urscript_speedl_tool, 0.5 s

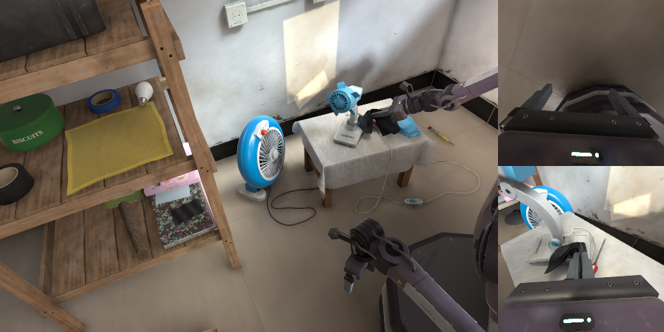R 405 911 1115, -77 50 39, 45 -1 89, 4. L 201 976 467, 0 100 0, 65 0 76, 110. Base. Camera 1285, -9 71 69, 99 13 0

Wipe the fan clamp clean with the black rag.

speedl(in_tool([0.001, -0.116, -0.174, -0.12, -0.11, 0.08]), a=5) # right
rq_move(253) # right
speedl(in_tool([0.000, 0.000, 0.000, 0.00, 0.00, 0.00]), a=5) # left
rq_move(0) # left
set_base([0.000, 0.000, 0.000])
